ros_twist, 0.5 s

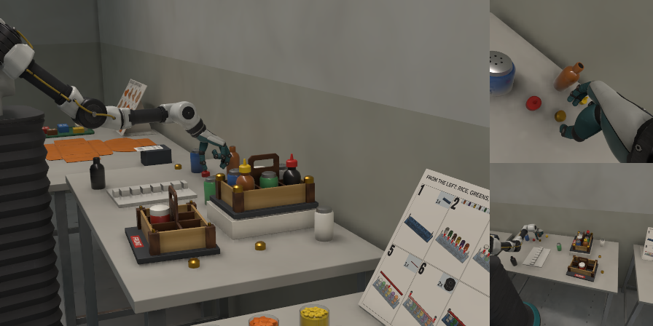R 663 -264 904, 0 0 -100, 98 -18 0, 48, tips 15 15 124, 24 79 125, 7 78 125, -10 40 66, -21 39 60. Base. Camera -465 -2212 1431, 53 82 -23, 84 -55 -2

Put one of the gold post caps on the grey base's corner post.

twist: {linear: {x: 0.000, y: 0.000, z: 0.000}, angular: {x: 0.00, y: 0.01, z: 0.00}}
gripper: {position: 0.037}
thumb: {thumb_x: 0.000, thumb_y: 0.010, thumb_z: 0.000}
index: {index_x: 0.000, index_y: -0.009, index_z: 0.000}
middle: {middle_x: 0.000, middle_y: -0.007, middle_z: 0.000}
ring: {ring_x: 0.000, ring_y: 0.000, ring_z: 0.000}
little: {little_x: 0.000, little_y: 0.000, little_z: 0.000}
cmd_vel: {linear: {x: 0.000, y: 0.000}, angular: {z: 0.000}}
